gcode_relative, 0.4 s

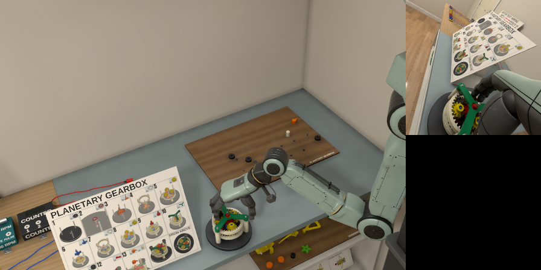R 328 382 94, 2 2 -100, 39 92 3, 91, tips 19 1 148, 30 112 149, 9 110 150, -13 52 67. Base. Camera -620 694 1271, 75 -18 -64, -30 -95 -8

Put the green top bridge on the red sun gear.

G91 G1 X0.8 Y2.9 Z-0.8 A0.0 B0.0 C0.0 S89.2
M100 (thumb) -0.1 1.0 0.0
M100 (index) 0.0 -1.6 0.0
M100 (ring) 0.0 -2.0 6.1
